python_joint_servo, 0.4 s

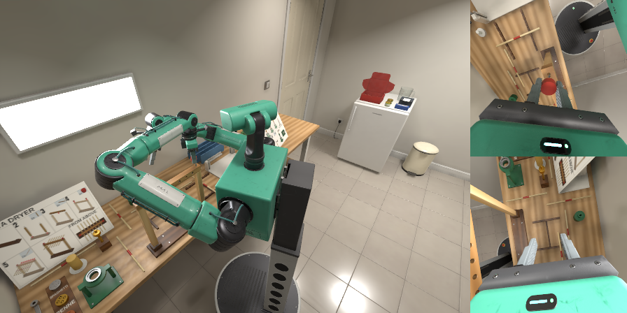R joints 82 23 -56 93 85 -96 -3, 625 -24 1206, 14 40 -90, 94 -34 0, 50. L joints 121 9 -87 107 121 -89 138, 384 -75 1241, 0 0 -100, -64 76 0, 29. Torso joints 686. Base. Camera -123 635 1865, 30 -75 -59, -93 -36 -2
right.servo_j([1.433, 0.397, -0.973, 1.623, 1.484, -1.674, -0.059])
right.gripper.move(0.050)
left.servo_j([2.105, 0.162, -1.520, 1.864, 2.114, -1.547, 2.409])
left.gripper.move(0.029)
torso.move(0.686)
base.move(0.000, 0.000, 0.000)

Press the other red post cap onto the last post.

left.servo_j([2.090, 0.152, -1.535, 1.889, 2.093, -1.519, 2.433])
left.gripper.move(0.000)
